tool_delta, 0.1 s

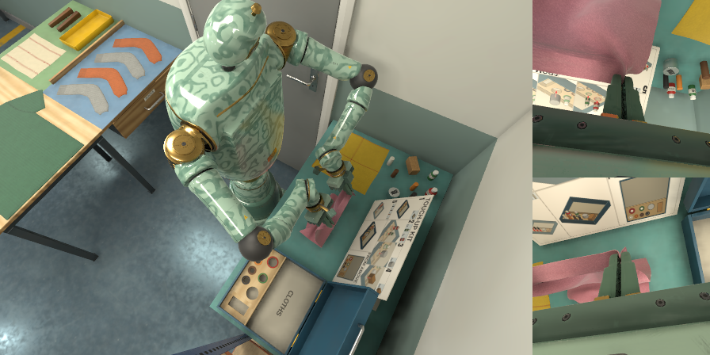R 174 1089 331, 47 83 -30, -54 0 -84, 3. L 263 1087 461, 48 82 -31, 54 0 84, 3. Base. Camera 1288, -5 90 44, 100 6 0

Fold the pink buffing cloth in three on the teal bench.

R487500504500500500502 L513501504500500500502 B500500500
